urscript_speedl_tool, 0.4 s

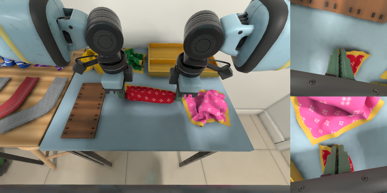R 112 334 238, 0 100 -1, -4 -1 -100, 3. L -79 332 249, 1 100 0, 3 0 100, 3. Base. Head 0 54. Camera 370, 0 81 58, 100 0 0

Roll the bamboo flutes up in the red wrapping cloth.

speedl(in_tool([-0.001, 0.000, -0.006, 0.02, 0.00, 0.00]), a=5) # right
rq_move(253) # right
speedl(in_tool([0.001, 0.000, -0.005, -0.01, 0.00, 0.00]), a=5) # left
rq_move(242) # left
set_base([0.000, 0.000, 0.000])
set_head([0.00, 0.00])
